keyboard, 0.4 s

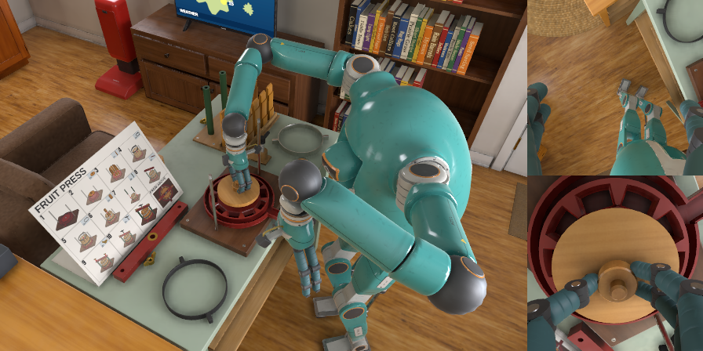R -78 1028 974, 2 100 -4, 51 -4 -86, 30, tips 0 -23 145, 12 22 146, -12 25 147. L 60 761 506, -1 100 1, -47 -1 88, 126, tips 0 75 145, 12 -74 147, -12 -74 147. Base. Camera 1129, 0 71 70, 100 0 0

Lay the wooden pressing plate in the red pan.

R> d1 f15 s1 x15
